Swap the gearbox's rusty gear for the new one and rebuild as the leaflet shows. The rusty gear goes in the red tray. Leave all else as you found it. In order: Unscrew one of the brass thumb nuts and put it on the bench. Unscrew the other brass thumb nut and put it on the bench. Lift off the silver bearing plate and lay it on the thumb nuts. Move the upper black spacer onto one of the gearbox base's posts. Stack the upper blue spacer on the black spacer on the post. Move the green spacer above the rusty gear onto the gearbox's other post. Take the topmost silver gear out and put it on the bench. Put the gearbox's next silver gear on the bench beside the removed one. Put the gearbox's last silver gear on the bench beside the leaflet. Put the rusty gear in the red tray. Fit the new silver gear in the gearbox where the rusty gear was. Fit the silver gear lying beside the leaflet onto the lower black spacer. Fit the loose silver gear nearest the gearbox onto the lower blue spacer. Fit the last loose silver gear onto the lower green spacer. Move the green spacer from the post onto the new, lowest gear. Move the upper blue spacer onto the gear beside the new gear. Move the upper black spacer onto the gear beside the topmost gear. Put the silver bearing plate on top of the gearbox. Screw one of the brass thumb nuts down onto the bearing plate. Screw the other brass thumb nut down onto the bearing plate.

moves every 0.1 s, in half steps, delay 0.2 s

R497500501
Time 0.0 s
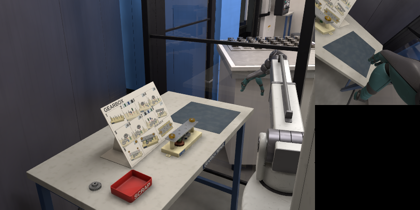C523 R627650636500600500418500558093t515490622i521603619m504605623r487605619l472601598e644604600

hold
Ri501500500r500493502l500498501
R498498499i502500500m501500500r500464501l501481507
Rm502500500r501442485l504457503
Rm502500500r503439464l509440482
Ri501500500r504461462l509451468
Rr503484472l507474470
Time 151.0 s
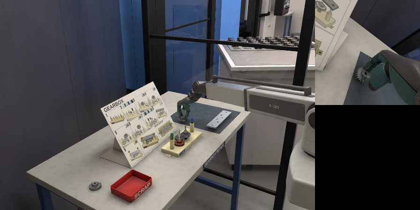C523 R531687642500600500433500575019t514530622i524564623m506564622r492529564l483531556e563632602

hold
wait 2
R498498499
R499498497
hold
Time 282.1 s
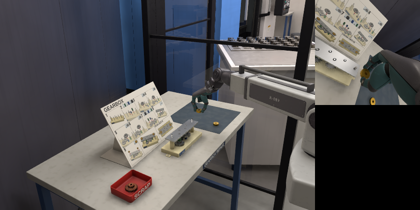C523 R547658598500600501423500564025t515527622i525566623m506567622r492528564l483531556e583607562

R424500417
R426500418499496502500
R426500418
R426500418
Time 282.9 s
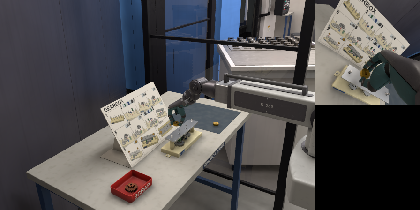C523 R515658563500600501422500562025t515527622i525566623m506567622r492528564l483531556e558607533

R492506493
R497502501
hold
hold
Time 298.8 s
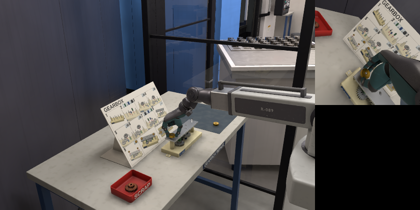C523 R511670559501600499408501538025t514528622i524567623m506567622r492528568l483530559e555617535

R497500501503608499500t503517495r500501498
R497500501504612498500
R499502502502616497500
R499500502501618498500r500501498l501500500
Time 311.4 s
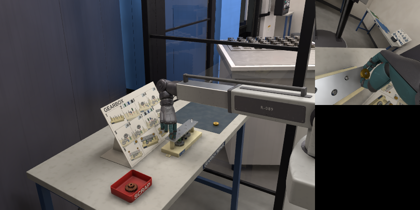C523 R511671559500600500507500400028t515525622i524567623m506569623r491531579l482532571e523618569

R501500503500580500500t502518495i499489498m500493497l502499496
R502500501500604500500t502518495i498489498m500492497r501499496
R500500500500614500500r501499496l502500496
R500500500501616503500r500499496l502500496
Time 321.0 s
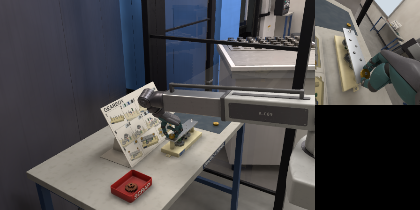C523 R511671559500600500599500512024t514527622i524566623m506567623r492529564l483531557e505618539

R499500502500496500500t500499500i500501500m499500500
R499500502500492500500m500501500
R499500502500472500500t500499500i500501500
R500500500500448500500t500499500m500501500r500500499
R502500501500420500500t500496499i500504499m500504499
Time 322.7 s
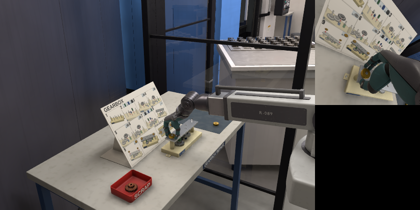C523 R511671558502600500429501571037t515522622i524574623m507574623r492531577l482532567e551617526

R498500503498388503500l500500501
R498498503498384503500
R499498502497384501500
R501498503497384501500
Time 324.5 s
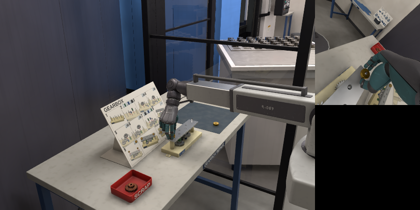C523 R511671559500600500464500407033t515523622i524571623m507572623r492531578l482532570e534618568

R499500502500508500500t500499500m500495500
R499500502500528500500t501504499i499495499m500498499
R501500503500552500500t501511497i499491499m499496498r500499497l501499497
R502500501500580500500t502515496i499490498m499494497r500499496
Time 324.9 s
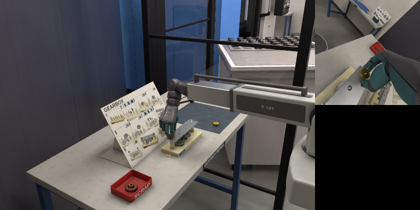C523 R511671559500600500460500408028t515525622i524568623m507568624r492531578l482532570e535618567

R500500500500602500500t502515496i498490498m499493497r500499496l502499496
R500500500500612500500t503516495i498489497m500492497r500499496l502499496
R501500503502616501500t504517494r500499496l502500496
R502500501502616501500r500499496l501499496
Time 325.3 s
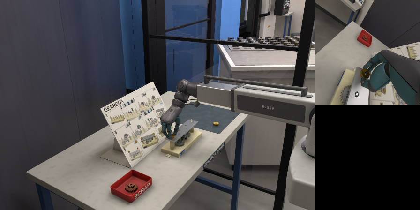C523 R511671559501600500419501442025t513527622i524566623m506567622r492530575l483531567e547618559

R500500500502614501500r500499496l501499496
R500500500502612501500t504516495r500499496l500499496
R500500500503608499500t505516495r500499496
R499500502503604499500t507516495m499491497r500499496
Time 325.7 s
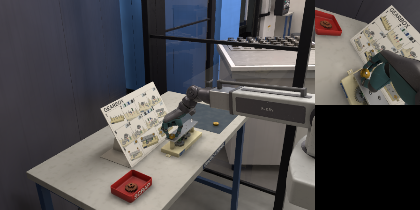C523 R511671559501600499402501522024t513528621i525566623m507567622r492529571l484530562e556618539

R499500502503606499500t510515496m499490497r500500496l500501498
R499500502503608499500
R497498501503614499500t514515495i497489497m500492497
R497498501502618497500t514516495r500500497
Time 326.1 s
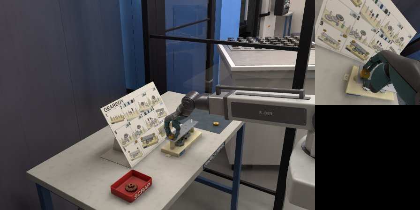C523 R511671559500600498445501583022t507529620i525566623m506566622r492528567l483530558e549618524

R496500500502616497500t516516495i497488497m500495498
R492500498502616497500
R491500499501618498500
R491498504499618497500
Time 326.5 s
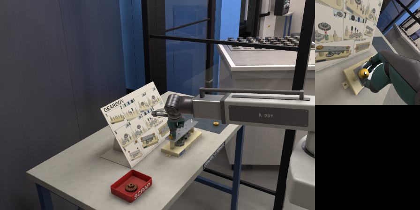C523 R512671559499600499524501597020t507529620i524565623m506563621r492528565l483531557e530618519

R492500505498616496500
R492500505499598497500
R494498506499574497500i497487497r499501498
R497498505497544498500
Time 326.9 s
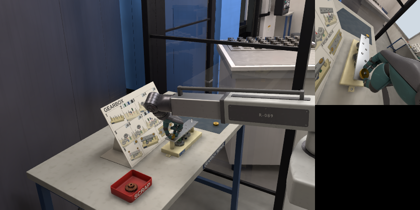C523 R511671558499600500588501547021t507529620i525566623m506564622r492528564l483531557e510618530

R497500505498520499500
hold
hold
R500500504
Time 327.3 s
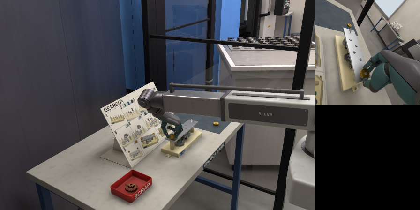C523 R511671558500600500599500513023t508529621i525566623m506566622r492529564l483531557e505618538

hold
Rt509512497i498491498m500494498r500500499
Rt503504499i499497499m500498499l501500500
Rt499500500i500501500m500501500r499500500l499500500
Rt500500499r499500500l499500500
Rt501500500i500501500m500501500r500500499l500500501
Rt501499500i500501500m500501500r501500500l501500500
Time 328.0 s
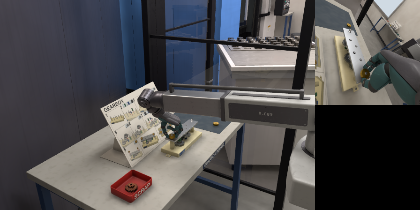C523 R511671559500600500599500512026t511526621i525567623m506568622r492528564l482531556e505618538

Rt501497500i500504500m500504500
Rt502494500i500507500m500508500r500500503l501500504
Rt503494500i499506500r499501506l500501506
R500498500t503497500m500503500l500501510
Rr499502509l500501506
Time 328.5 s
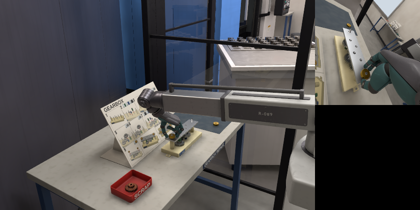C523 R511671559500600500599500512037t512522621i525573623m506574623r492528566l483531558e505618539

hold
R501494503t500500501l500501502
R501476503500496500500r500501503l500501505
R506456506500490500500
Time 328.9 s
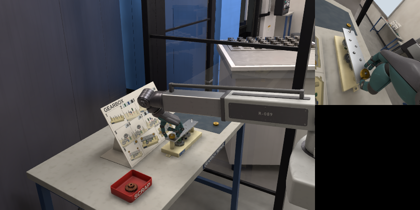C523 R511671559500600500599500512040t515520621i524575623m506575623r491530576l482532565e505618539

R520442521500488500500l500500504
R538444541500486500500
R559466561500476500500
R571490575500466500500
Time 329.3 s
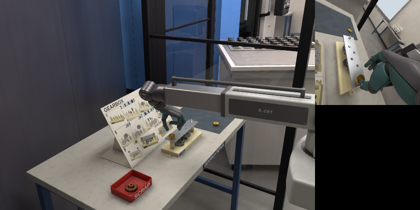C523 R514661562500600500598500519041t515520622i524575623m506575623r491531578l482532570e507611539

R578500580500460500500
R577502579500460500500
R577502581501460498500
R577502581503460499500
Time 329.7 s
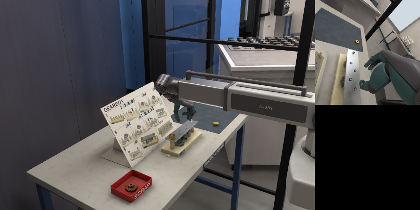C523 R529658577500600499591501542041t515520622i524575623m506575623r491531579l482532570e522607546

R578500580503460499500
R578500580502460501500
R575502580502460501500
R575502580503460499500
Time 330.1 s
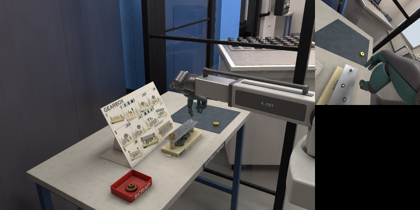C523 R545658594500600499574500567041t515520622i524575623m506575623r491531579l482532570e541607554

R577502581503460499500
R577504579502460501500
R575512577502462501500
R569528572502464501500
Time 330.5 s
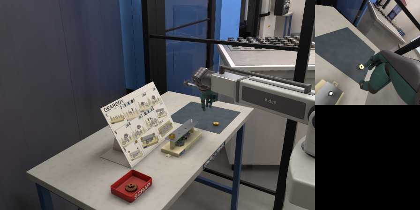C523 R561658610500600499552501585041t515520622i524575623m506575623r491531579l482532570e561607563

R556552559503470499500
R542572544503478499500
R522586525502488501500
R509588512
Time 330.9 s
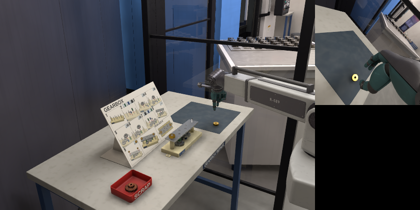C523 R575666624501600500530500595041t515520622i524575623m506575623r491531579l482532570e579612573

R502576504
R499554502
R498528499
hold
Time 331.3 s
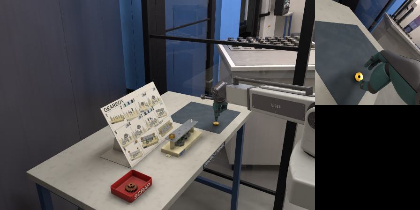C523 R577683626500600500526500596040t515520622i524575623m506575623r491531579l482532570e583626576

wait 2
R499500502
R499504502
R497516501
R496528500
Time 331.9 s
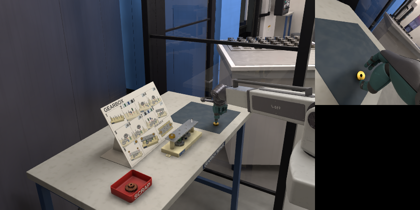C523 R577685626500600500527500596040t515520622i524575623m506575623r491531579l482532570e583630576

R496532500
R497528501
R499516502
hold
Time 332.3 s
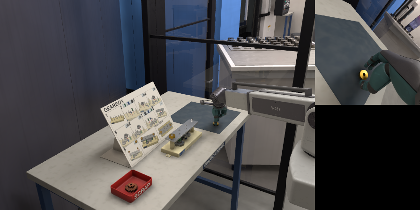C523 R577690626500600500527500596040t515520622i524575623m506575623r491531579l482532570e583634576

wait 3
R498500499
hold
R498500499
hold
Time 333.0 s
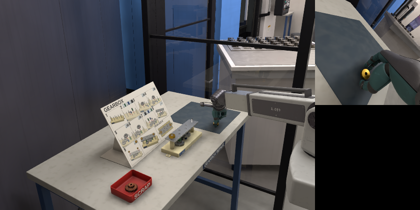C523 R577692626500600500527500596040t515520622i524575623m506575623r491531579l482532570e582635576

hold
Rt500501500i500499500
Rt500505500i500496500m500497501
Rt500508500i500492500m500494501
Rt500505500i500494500m500491500
Rt500505500i500494500m500494500
Rt500501499i500498499m500499499
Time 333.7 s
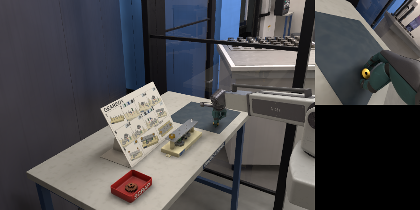C523 R577692626500600500527500596033t515524622i524571623m506573623r491531579l482532570e582635576

Rt501509497i499496499m500497498r500499498l500500499
Rt502516495i499493498m500494497r500499496l501499496
Rt502516495i499492499m500493498
Rt501512497i499493499m500495499r500499496l502499496
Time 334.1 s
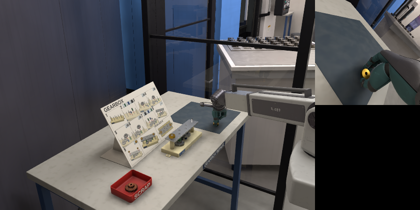C523 R577692626500600500527500596027t515526622i524568623m506569623r491531578l482532570e582635576

Rt501511497r500499496l502500496
Rm500494498r500499496l501500496
Rr500499496l501499496
Rr500499496l500499496
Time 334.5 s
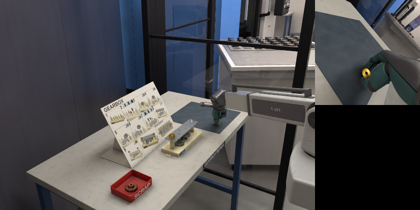C523 R577692626500600500527500596025t515528622i524568623m506568623r491530574l483531564e582635576

Rr500499496
Rr500499496l500500498
Rr500499496l500501498
hold
R497486501r500500497
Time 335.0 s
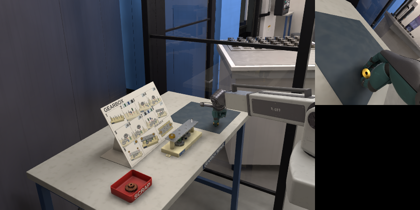C523 R577692626500600500527500596025t515527622i524568623m506568623r492528568l483530559e582635576

R497464501
R500440500
R500422500500498500500r500501497
R495412497500496500500t501513496i499492498m500494498
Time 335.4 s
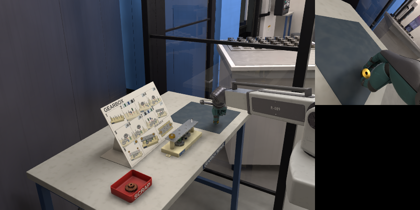C523 R576687626500600500527500596025t515527622i524568623m506568623r492528566l483531557e582632576

R488408493500494500500t501515495i499491498m500493497
R474414482500482500500t502517495i499491498m500492497
R454426468498470499500
R436448455498458499500
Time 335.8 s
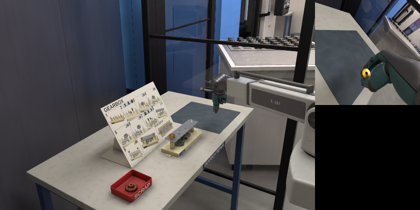C523 R575668625500600500523500597025t514528622i524567623m506568622r492529564l483531557e582617575

R421472445500448500500i498491498
R415490440500442500500
R411500438499440502500
R415502440499442502500
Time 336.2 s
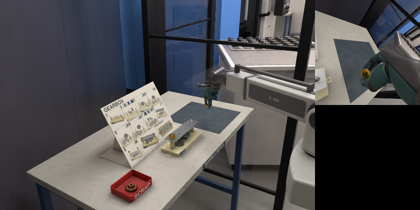C523 R561658615501600500490500599025t515528622i524567623m506568622r492529564l483531557e579607567

R417502441499446502500
R434506454499456502500
R459516471499472502500
R479516488499486502500
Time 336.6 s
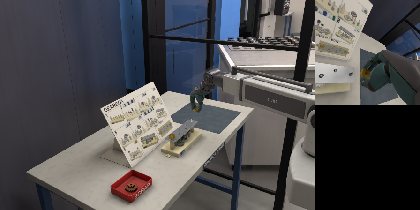C523 R543658602501600501451500587025t515528622i524567623m506568622r492529564l483531557e573607559

hold
R497502501
hold
hold
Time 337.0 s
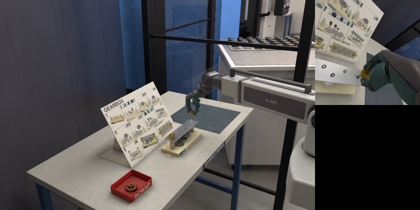C523 R540660599500600500443500582025t515528622i524567623m506568622r492529564l483531557e571609557

R499508502
R499522502
R497530501
R497530501
R498522503
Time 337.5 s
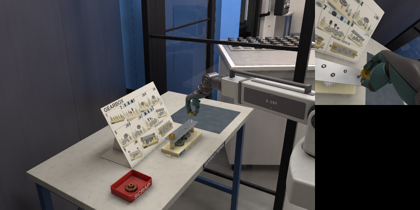C523 R540662599500600500443500582025t515528622i524567623m506568622r492529564l483531557e571611558

R499518502
R500518500
R500518500
R499514502
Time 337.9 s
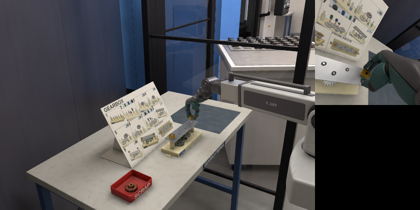C523 R539668599500600500443500582025t515528622i524567623m506568622r492529564l483531557e571615558

hold
hold
R499504502500524500500
R500504500500552500500
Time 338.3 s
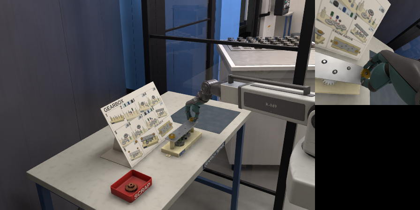C523 R539670599500600500443500582025t515528622i524567623m506568622r492529564l483531557e571617558

R500504500498578499500
R499504502498598499500
R499504502501608498500
R500504500501608498500
